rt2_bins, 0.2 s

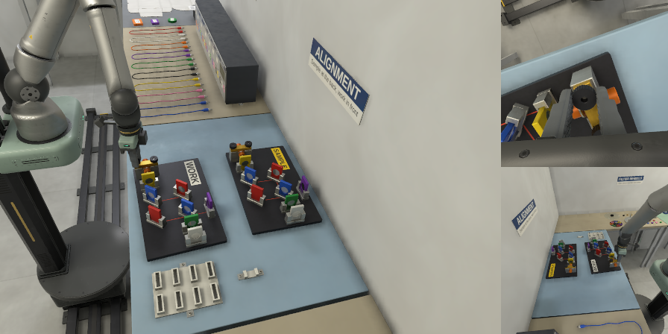R 321 -174 88, 0 0 -100, 25 97 0, 24. Base. Camera 394 -1094 869, 24 70 -67, 96 -27 7

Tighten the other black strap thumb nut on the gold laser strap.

0 128 128 128 127 128 143 173 128 128 128
